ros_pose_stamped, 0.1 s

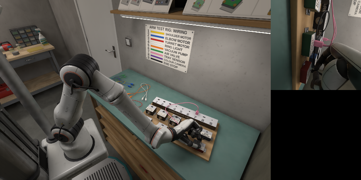R 627 -362 59, 54 -69 -48, 80 60 3, 0, tips 22 53 156, 26 78 158, 10 64 89, -14 61 80, -31 59 72. Base. Camera 156 -547 731, 38 70 -60, 85 -52 -7
pose: {position: {x: 0.6274, y: -0.3615, z: 0.0594}, orientation: {x: 0.392, y: 0.766, z: -0.214, w: 0.463}}
gripper: {position: 0.0000}
thumb: {thumb_x: 0.0220, thumb_y: 0.0532, thumb_z: 0.1555}
index: {index_x: 0.0259, index_y: 0.0781, index_z: 0.1583}
middle: {middle_x: 0.0096, middle_y: 0.0644, middle_z: 0.0890}
ring: {ring_x: -0.0142, ring_y: 0.0608, ring_z: 0.0797}
little: {little_x: -0.0311, little_y: 0.0589, little_z: 0.0725}
base: {forward: 0.0000, left: 0.0000, turn_left: 0.000}

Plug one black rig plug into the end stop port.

pose: {position: {x: 0.6276, y: -0.3621, z: 0.0573}, orientation: {x: 0.391, y: 0.765, z: -0.215, w: 0.465}}
thumb: {thumb_x: 0.0280, thumb_y: 0.0765, thumb_z: 0.1426}
index: {index_x: 0.0309, index_y: 0.0559, index_z: 0.1430}
middle: {middle_x: 0.0096, middle_y: 0.0639, middle_z: 0.0897}
ring: {ring_x: -0.0144, ring_y: 0.0610, ring_z: 0.0793}
little: {little_x: -0.0307, little_y: 0.0589, little_z: 0.0727}
base: {forward: 0.0002, left: -0.0001, turn_left: 0.000}
